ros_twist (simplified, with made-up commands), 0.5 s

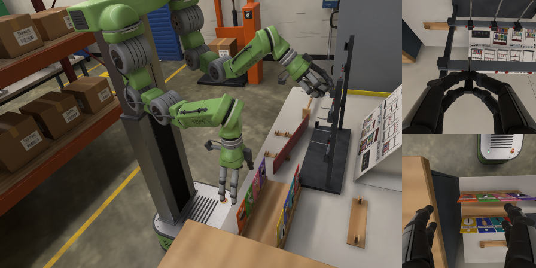R 501 -351 234, 0 0 -100, 0 100 0, 126, tips 18 -74 147, 18 74 147, -18 74 147, -18 -74 147. L 691 -2 382, 75 0 -66, 0 100 0, 0, tips 19 7 144, 18 -6 143, -18 -15 146, -18 14 146. Base. Camera 791 -913 863, -47 68 -56, 87 46 -17

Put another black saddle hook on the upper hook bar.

right_twist: {linear: {x: 0.000, y: 0.000, z: 0.000}, angular: {x: 0.00, y: 0.00, z: 0.00}}
right_gripper: {position: 0.126}
right_thumb: {thumb_x: 0.000, thumb_y: 0.000, thumb_z: 0.000}
right_index: {index_x: 0.000, index_y: 0.000, index_z: 0.000}
right_middle: {middle_x: 0.000, middle_y: 0.000, middle_z: 0.000}
right_ring: {ring_x: 0.000, ring_y: 0.000, ring_z: 0.000}
left_twist: {linear: {x: -0.001, y: 0.000, z: -0.025}, angular: {x: 0.01, y: -0.01, z: 0.00}}
left_gripper: {position: 0.000}
left_thumb: {thumb_x: 0.000, thumb_y: 0.000, thumb_z: 0.000}
left_index: {index_x: 0.000, index_y: 0.000, index_z: 0.000}
left_middle: {middle_x: 0.000, middle_y: 0.000, middle_z: 0.000}
left_ring: {ring_x: 0.000, ring_y: 0.000, ring_z: 0.000}
cmd_vel: {linear: {x: 0.000, y: 0.000}, angular: {z: 0.000}}
